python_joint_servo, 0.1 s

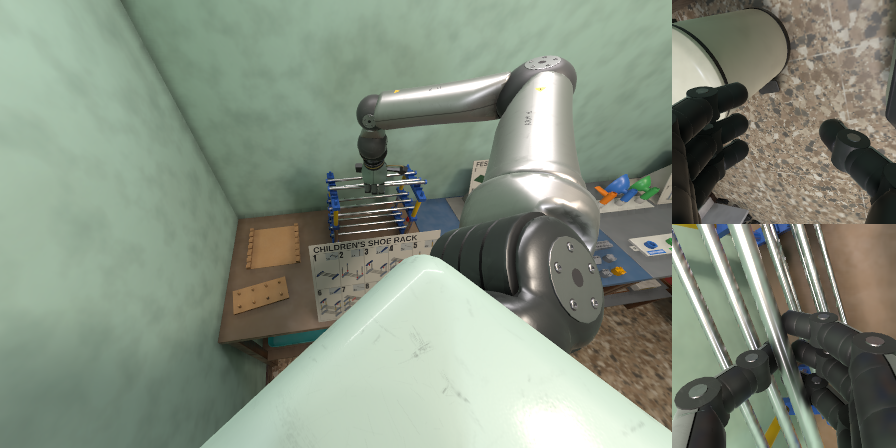R joints 122 72 -137 106 -77 -18 -6, 462 -550 1079, 11 -37 -92, -60 71 -36, 2, tips 0 -8 144, 23 7 145, 0 12 147, -23 3 145. L joints -7 12 -123 26 -12 -21 -108, -193 315 524, -32 25 -91, 50 -77 -39, 50, tips 0 34 145, 23 -33 147, 0 -33 147, -23 -33 147. Torso joints 895. Base. Head -41 52. Camera 109 -52 1615, 47 -41 -78, -66 -75 0
right.servo_j([2.125, 1.253, -2.393, 1.858, -1.351, -0.309, -0.113])
right.gripper.move(0.002)
right.move_thumb(0.000, -0.008, 0.144)
right.move_index(0.023, 0.007, 0.145)
right.move_middle(0.000, 0.012, 0.147)
right.move_ring(-0.023, 0.003, 0.145)
left.servo_j([-0.128, 0.211, -2.145, 0.453, -0.215, -0.374, -1.884])
left.gripper.move(0.050)
left.move_thumb(0.000, 0.034, 0.145)
left.move_index(0.023, -0.033, 0.147)
left.move_middle(0.000, -0.033, 0.147)
left.move_ring(-0.023, -0.033, 0.147)
torso.move(0.895)
base.move(0.000, 0.000, 0.000)
head.move(-0.722, 0.901)

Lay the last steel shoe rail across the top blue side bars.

right.servo_j([2.083, 1.261, -2.356, 1.854, -1.350, -0.324, -0.117])
right.gripper.move(0.001)
right.move_thumb(0.000, -0.007, 0.144)
right.move_index(0.023, 0.006, 0.145)
right.move_ring(-0.023, 0.004, 0.145)
left.servo_j([-0.129, 0.209, -2.145, 0.447, -0.215, -0.372, -1.884])
left.move_thumb(0.000, 0.035, 0.145)
head.move(-0.721, 0.900)
